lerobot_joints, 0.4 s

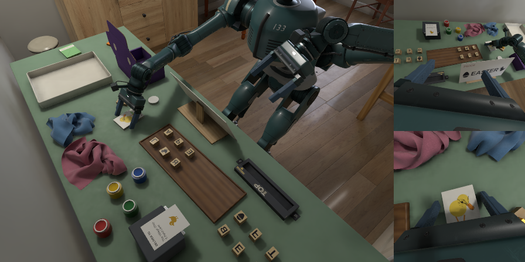R joints 64 15 -48 56 -143 69 22, 715 -150 16, 57 8 -82, 13 -99 0, 94. L joints 13 115 19 129 -72 53 29, 411 263 318, 71 -26 -65, -34 -94 0, 110. Torso joints 267. Base. Camera 902 620 788, -38 -53 -76, -81 59 -1
{"right_j1.pos": 64.1, "right_j2.pos": 14.6, "right_j3.pos": -48.4, "right_j4.pos": 56.4, "right_j5.pos": -142.7, "right_j6.pos": 68.6, "right_j7.pos": 21.7, "right_grip.pos": 85, "left_j1.pos": 13.5, "left_j2.pos": 114.7, "left_j3.pos": 19.1, "left_j4.pos": 128.9, "left_j5.pos": -71.8, "left_j6.pos": 53.1, "left_j7.pos": 28.9, "left_grip.pos": 100, "t1.pos": 266.5, "forward.pos": 0.0, "left.pos": 0.0, "turn_left.pos": 0.0}

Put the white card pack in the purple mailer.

{"right_j1.pos": 64.1, "right_j2.pos": 14.7, "right_j3.pos": -48.4, "right_j4.pos": 56.5, "right_j5.pos": -142.7, "right_j6.pos": 68.6, "right_j7.pos": 21.7, "right_grip.pos": 56, "left_j1.pos": 13.5, "left_j2.pos": 114.7, "left_j3.pos": 19.1, "left_j4.pos": 128.9, "left_j5.pos": -71.8, "left_j6.pos": 53.1, "left_j7.pos": 28.9, "left_grip.pos": 100, "t1.pos": 266.5, "forward.pos": 0.0, "left.pos": 0.0, "turn_left.pos": 0.0}
